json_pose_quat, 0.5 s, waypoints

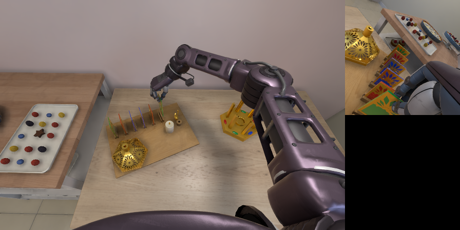R 525 52 154, -2 6 -100, -26 96 7, 0, tips 12 33 104, 20 44 106, 5 45 105, -8 33 53, -17 32 47. Base. Head 0 56. Camera 123 -1 627, 56 0 -83, 0 -100 0
{"arm": {"position": [0.525, 0.052, 0.154], "rotation": [0.008, 0.130, -0.991, -0.033], "gripper": 0.000, "thumb": [0.012, 0.033, 0.104], "index": [0.020, 0.044, 0.106], "middle": [0.005, 0.045, 0.105], "ring": [-0.008, 0.033, 0.053], "little": [-0.017, 0.032, 0.047]}, "base": [0.000, 0.000, 0.000], "head": [0.000, 0.976]}

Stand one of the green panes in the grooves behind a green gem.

{"arm": {"position": [0.526, 0.029, 0.207], "rotation": [0.008, -0.054, -0.998, -0.035], "gripper": 0.001, "thumb": [0.014, 0.045, 0.100], "index": [0.018, 0.036, 0.103], "middle": [0.005, 0.039, 0.103], "ring": [-0.008, 0.033, 0.049], "little": [-0.017, 0.034, 0.044]}}
